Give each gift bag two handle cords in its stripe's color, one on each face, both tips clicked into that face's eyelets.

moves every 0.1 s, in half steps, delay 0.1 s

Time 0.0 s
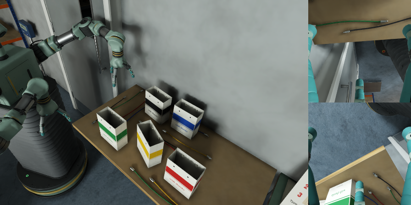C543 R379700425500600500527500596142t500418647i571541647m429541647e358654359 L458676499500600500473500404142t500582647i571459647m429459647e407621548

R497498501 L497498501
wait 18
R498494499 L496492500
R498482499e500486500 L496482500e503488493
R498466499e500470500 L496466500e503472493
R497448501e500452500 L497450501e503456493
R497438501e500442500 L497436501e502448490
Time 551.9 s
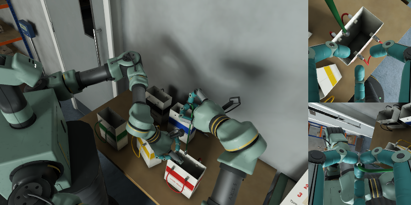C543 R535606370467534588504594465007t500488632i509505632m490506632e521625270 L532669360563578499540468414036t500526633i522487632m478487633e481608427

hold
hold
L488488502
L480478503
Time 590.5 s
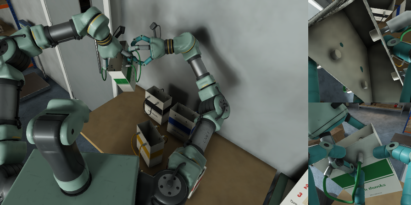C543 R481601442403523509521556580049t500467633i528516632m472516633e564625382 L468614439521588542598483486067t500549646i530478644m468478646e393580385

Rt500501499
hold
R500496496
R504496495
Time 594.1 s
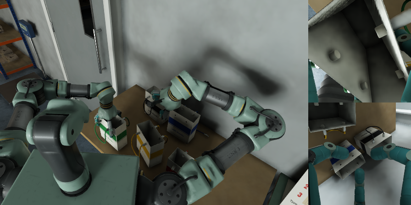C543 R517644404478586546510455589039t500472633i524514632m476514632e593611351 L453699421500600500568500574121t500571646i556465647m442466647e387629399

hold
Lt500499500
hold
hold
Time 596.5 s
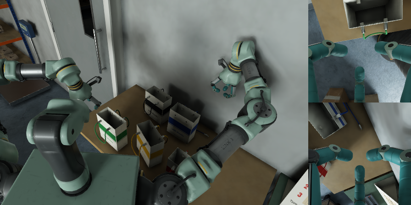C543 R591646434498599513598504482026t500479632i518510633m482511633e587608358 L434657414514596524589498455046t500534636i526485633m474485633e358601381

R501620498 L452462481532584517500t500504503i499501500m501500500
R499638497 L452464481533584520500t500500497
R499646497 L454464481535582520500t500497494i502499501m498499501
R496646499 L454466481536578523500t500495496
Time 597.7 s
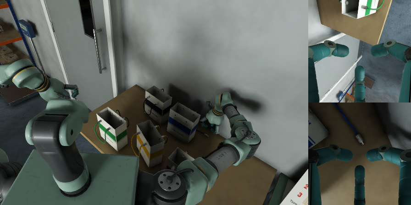C543 R592714434499599512598503480026t500479632i518510633m482511633e590643357 L417644409526586544502545411040t500528633i524486633m476486632e336601358

hold
hold
hold
hold
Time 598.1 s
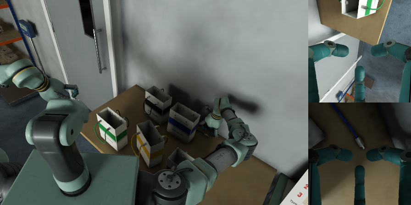C543 R592719434499599512598503480026t500479632i518510633m482511633e589645358 L417644408526586544502545411040t500528633i524486633m476486632e336601358

hold
hold
hold
L501498498
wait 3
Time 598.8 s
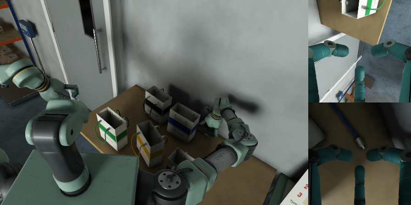C543 R592719434499599512598503480026t500479632i518510633m482511633e589645358 L417644409526586544502545411040t500528633i524486633m476486632e336601359

R498506499
R496516500
R493536506500498500500
R492550510500496500500
R492560510
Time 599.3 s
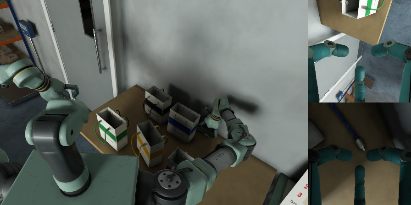C543 R592722435499599512598503480026t500479632i518510633m482511633e588647359 L417644409526586544502545411040t500528633i524486633m476486632e336601359

R495556507t500505500i496498500m503498500
R497542503i495497500m504497500
R497528501t500505500m504497500
R498514499t500504500i495497499m504497500
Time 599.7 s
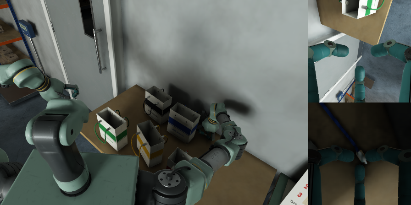C543 R591732437499599512598503481020t500483632i515509633m484509633e583652362 L417644409526586544502545411040t500528633i524486633m476486632e336601359

Rt500504500i495497500m504498500
Rt500499500i499500499m500501500
Rt500500498i497498497m503499498
Rt500502497i494497495m506497496
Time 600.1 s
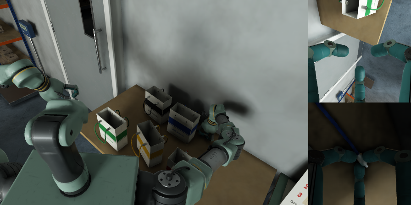C543 R591733437499599512598503481014t500485633i513507634m487507633e582653363 L417644408526586544502545411040t500528633i524486633m476486632e336601359

Rt500504497i492496495m507496496
Ri493496496
Rm505499497
R500490496t500503499i495496497m504501499
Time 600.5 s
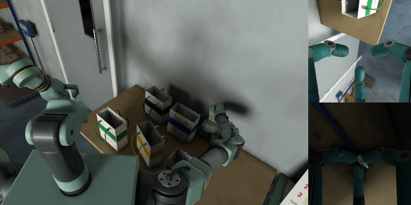C543 R591734437499599512598503481011t500486631i512507632m488504631e582654363 L417644409526586544502545411040t500528633i524486633m476486632e336601359

R499480497t500502499i496497497m503502499
R499454497t500503499i495497497m504500498
R496428500503500499500
R494398500
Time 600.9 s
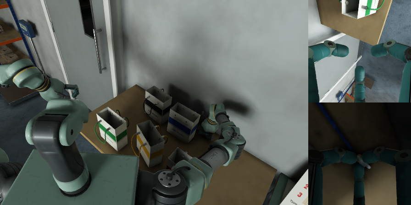C543 R591731437499599512598503481010t500487631i512506632m488506631e583652362 L417644409526586544502545411040t500528633i524486633m476486632e336601359

R490376503503500499500i495498498
R487364506505500498500m505499498
R481362510507500499500
R474364516510500497500i494498497m505499497
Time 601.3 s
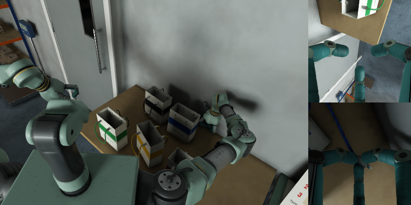C543 R590712438500599514598503481009t500488631i511505632m488505632e588642360 L418644409526586544502545411040t500528633i524486633m476486632e336601359

R465368523510500497500
R452378533512500496500
R440388543515500495500t500502499e481462527
R426406554517500494500i494499496m506498496
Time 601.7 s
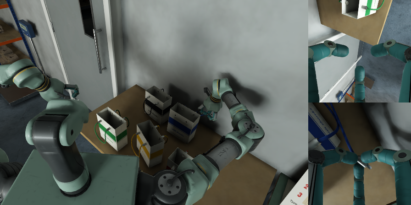C543 R585690442502598520598502481009t500488631i511505632m488505632e589632359 L418644409526586544502545411040t500528633i524486633m476486632e336601359

R414422563519500495500
R410438567521500496500
R414444564522500494500
R430434552522500494500i493499496m507498496
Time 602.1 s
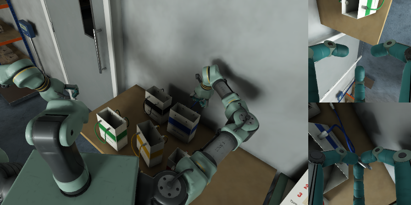C543 R572676453505595531598501482008t500489630i511505632m488505632e584627366 L417644409526586544502545411040t500528633i524486633m476486632e336601359

R447420535522500494500
R472402517519500495500
R486388503519500497500i493498496
R493380495517500496500
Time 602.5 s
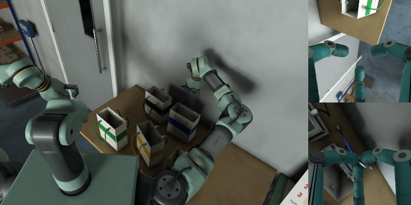C543 R562663461508590542598500481008t500489630i511505632m488505632e580622370 L417644409526586544502545411040t500528633i524486633m476486632e336601358

R490378492516502498500
R479378487514502502500
R465376484511500504500
R452376479510500506500
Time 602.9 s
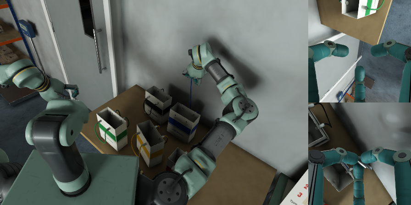C543 R560643461510586551598500481008t500489630i511505632m488505632e580613368 L417644409526586544502545411040t500528633i524486633m476486632e336601358

R441376474507500509500
R429380467504500512500
R418386463500500517500
R403404457496500520500i493499496e457450515
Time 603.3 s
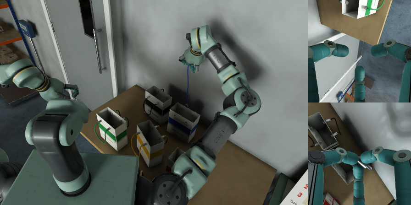C543 R551622457506583555598506481008t500489630i511505632m488505632e577602367 L417644409526586544502545411040t500528633i524486633m476486632e336601359

R393424455490500524500
R382452450484498528500
R376474448479498530500
R371490446477498532500
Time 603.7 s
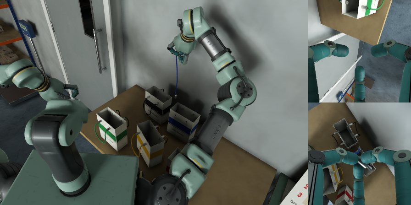C543 R532608450494586551596518480008t500489630i511505632m488505632e570594370 L417644409526586544502545411040t500528633i524486633m476486632e336601359

R369496445476498533500
R369498445474498533500 L503498499
R372498444473500534500 L507500499502502501500
R373498445474498533500m508499496e449526542 L521504502501504503500
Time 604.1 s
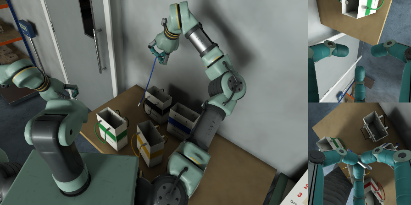C543 R509607441477589539592534478008t500489630i511505632m488505632e563593374 L417644409526586544502545411040t500528633i524486633m476486632e336601359

R377500446474498533500 L538510507502508505500
R384500451477498530500 L565520515503512508500
R395500456478498528500 L584528523506516511500
R410498462482498523500i492499495 L599532527506518511500e588476581
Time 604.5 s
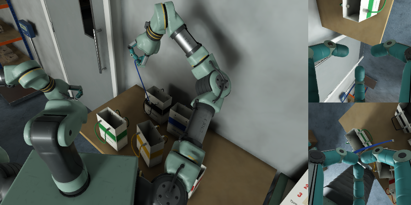C543 R487607432460588525584546472008t500489630i511505632m488505632e554597381 L422646410526586544498546411040t500528633i524486633m476486632e340599364

R422498464483498521500 L605534527506518513500e598480583
R435498469486500518500 L606534525506518513500
R444498473488500514500 L605536523507518514500
R457498478491500511500 L597532522506518511500
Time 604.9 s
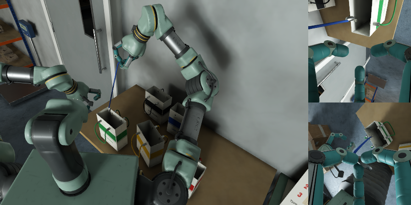C543 R471607426448584515578554467008t500489630i511505632m488505632e547601386 L440653415524587544485548413040t500528633i524486633m476486632e357596377

R468498483493498508500 L586528522507516509500
R481498488 L565520515504512506500
R490498492 L544514509502508505500
R496498494499500502500 L521506502501506503500
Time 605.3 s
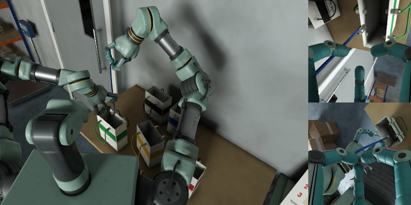C543 R465607423444582511575556465008t500489630i511505632m488505632e544603388 L455658420523587544473549417040t500528633i524486633m476486632e373595387

R498498495m508498495 L507500499
R499498497
hold
hold
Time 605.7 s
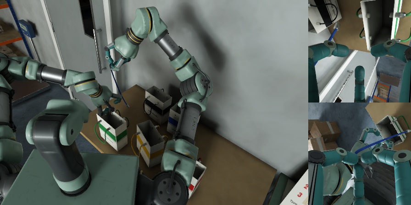C543 R464607422443582510575556465008t500489630i511505632m488505632e544604388 L458659420523587544471549418040t500528633i524486633m476486632e376596388

hold
hold
R501498496t500500501
hold
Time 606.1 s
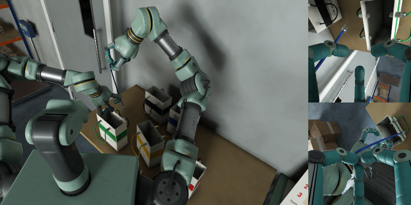C543 R464607423443582510575556465008t500489630i511505632m488505632e544604388 L458659420523587544471549418040t500528633i524486633m476486632e375596388

R501498496
Rt500501499
hold
hold
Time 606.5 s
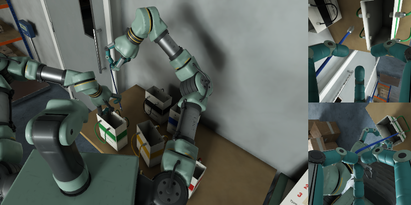C543 R465607423443582510575556465008t500488631i511505632m488505632e544604388 L458659420523587544471549418040t500528633i524486633m476486632e375596388

Rm509499495
hold
hold
hold
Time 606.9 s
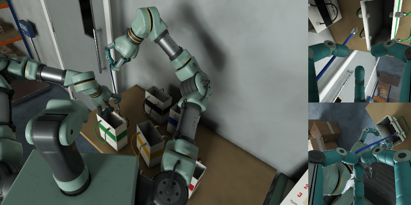C543 R465607423443582510575556465008t500489631i511505632m488505632e544604388 L458659420523587544471549418040t500528633i524486633m476486632e375596388

hold
hold
hold
hold
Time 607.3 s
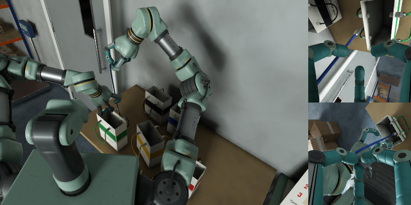C543 R465607423443582510575556465008t500489631i511505632m488505632e544604388 L458659420523587544471549418040t500528633i524486633m476486632e375596388

hold
hold
hold
Rt500500501
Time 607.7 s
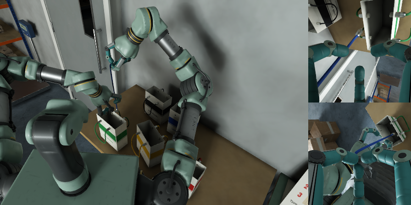C543 R465607423443582510575556465008t500489631i511505632m488505632e544604388 L458659420523587544471549418040t500528633i524486633m476486632e375596388

hold
hold
Rt500503498i492497496m508497496
hold
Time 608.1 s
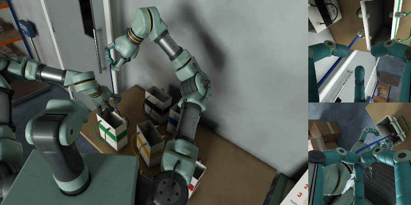C543 R465607423443582510575556465008t500489631i511505632m488505632e544604388 L458659420523587544471549418040t500528633i524486633m476486632e375596388

Rt500503498
Ri492497495
Rt500502499m509498495
hold
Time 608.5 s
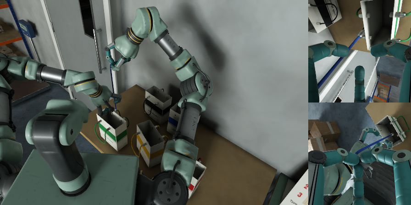C543 R465607423443582510575556465006t500490630i511504632m488504632e544604388 L458659420523587544471549418040t500528633i524486633m476486632e375596388

Ri491497495
hold
hold
hold
